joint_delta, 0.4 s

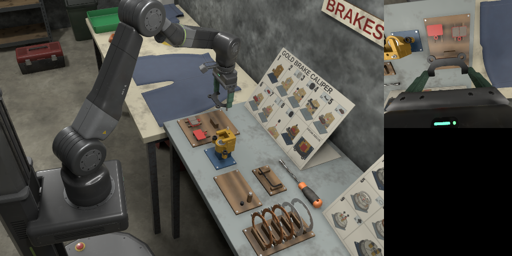R joints -32 45 67 0 67 23, 591 259 153, 1 0 -100, -17 99 0, 99. Torso joints 490. Base. Camera 196 -799 970, 19 73 -66, 97 -23 2

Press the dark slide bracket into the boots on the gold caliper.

R561418601501484439490
